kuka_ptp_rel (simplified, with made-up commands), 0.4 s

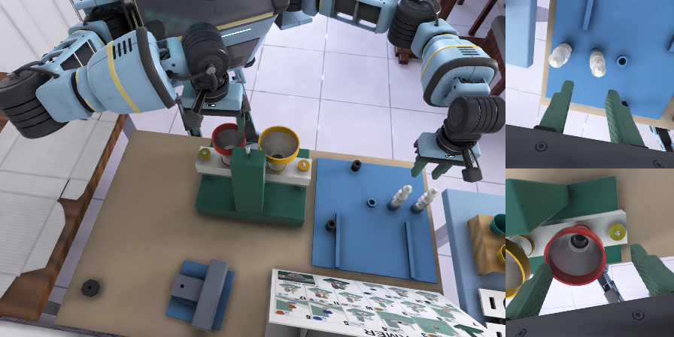R joints 141 29 -83 111 111 -99 110, 424 -91 298, 1 0 -100, -44 -90 0, 88. L joints 128 37 -91 59 92 -94 -8, 655 341 195, 1 0 -100, -50 -86 0, 37. Torso joints 335. Base. Camera 859 -180 871, -47 18 -86, 38 93 -1

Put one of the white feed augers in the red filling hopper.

R: PTP_REL {A1 -1.69, A2 15.78, A3 2.08, A4 10.21, A5 0.66, A6 -2.34, A7 -18.55}
L: PTP_REL {A1 -2.47, A2 -0.66, A3 -0.02, A4 0.68, A5 -0.53, A6 2.04, A7 1.24}
